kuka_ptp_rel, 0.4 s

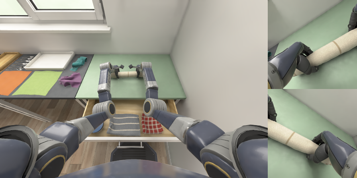R joints -25 54 31 39 -19 -48 5, 714 -33 817, 5 16 -99, 100 2 5, 23, tips 15 17 124, 22 58 127, 4 51 126, -13 52 122, -28 66 109. L joints -13 48 26 48 -7 -53 -6, 708 146 817, 6 -15 -99, -100 -2 -5, 28, tips 15 -14 124, 20 -59 125, 4 -55 126, -13 -53 123, -28 -85 109. Torso joints 575. Base. Head 0 54. Camera 108 0 1426, 58 0 -81, 0 -100 0

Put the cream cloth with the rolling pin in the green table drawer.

R: PTP_REL {A1 -0.19, A2 -0.11, A3 0.00, A4 0.67, A5 0.08, A6 -0.50, A7 -0.06}
R: GRIP(8.0)
L: PTP_REL {A1 -0.14, A2 -0.01, A3 -0.05, A4 0.62, A5 -0.04, A6 -0.57, A7 0.12}
L: GRIP(12.8)
L: SET_little({little_x -0.1, little_y 2.1, little_z 0.1})
